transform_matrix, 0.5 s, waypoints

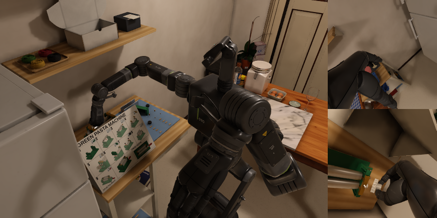R 409 -567 190, 33 -58 -75, 17 81 -56, 4, tips 15 32 124, 16 58 126, 7 45 63, -10 43 56, -22 42 51. L 515 322 622, 0 0 -100, -100 0 0, 96, tips 15 12 123, 21 -106 124, 4 -106 125, -13 -107 122, -28 -104 102. Base. Camera 746 514 1090, -50 -62 -61, -77 63 -2
right matrix: -0.930 0.166 0.329 0.409 -0.060 0.813 -0.579 -0.567 -0.364 -0.558 -0.746 0.190; gripper: 0.004; thumb: 0.015 0.032 0.124; index: 0.016 0.058 0.126; middle: 0.007 0.045 0.063; ring: -0.010 0.043 0.056; little: -0.022 0.042 0.051
left matrix: 0.000 -1.000 -0.002 0.515 -1.000 0.000 0.004 0.322 -0.004 0.002 -1.000 0.622; gripper: 0.096; thumb: 0.015 0.012 0.123; index: 0.021 -0.106 0.124; middle: 0.004 -0.106 0.125; ring: -0.013 -0.107 0.122; little: -0.028 -0.104 0.102
base: 0.000 0.000 0.000

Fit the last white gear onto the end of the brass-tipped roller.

right matrix: -0.998 -0.060 0.001 0.460 -0.043 0.704 -0.709 -0.553 0.042 -0.708 -0.705 0.141; gripper: 0.000; thumb: 0.016 0.041 0.121; index: 0.018 0.048 0.122; middle: 0.006 0.045 0.063; ring: -0.011 0.043 0.056; little: -0.021 0.041 0.051
left matrix: 0.000 -1.000 -0.001 0.516 -1.000 0.000 0.003 0.322 -0.003 0.001 -1.000 0.621
